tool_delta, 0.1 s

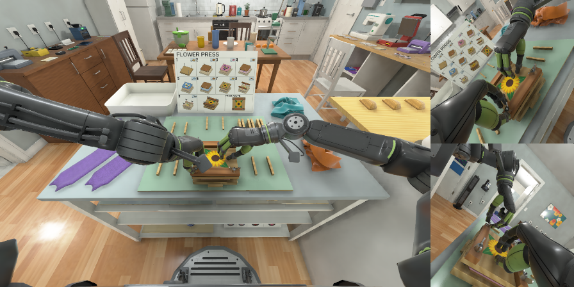R 36 378 307, -50 87 1, -87 -50 1, 12, tips 15 33 125, 24 61 125, 6 60 126, -10 40 66, -21 39 60. L -64 366 258, 0 100 0, -41 0 -91, 14, tips 15 -32 125, 23 -61 125, 6 -61 126, -10 -41 66, -22 -39 59. Base. Head 0 46. Camera 1258, 0 72 70, 100 0 0

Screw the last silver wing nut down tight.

R500498503500500500507t499493501i500500500r500500500l500500500 L501499500500500512486t499496499i500502499m500500500r500500500l501500499 B500500500 E500500
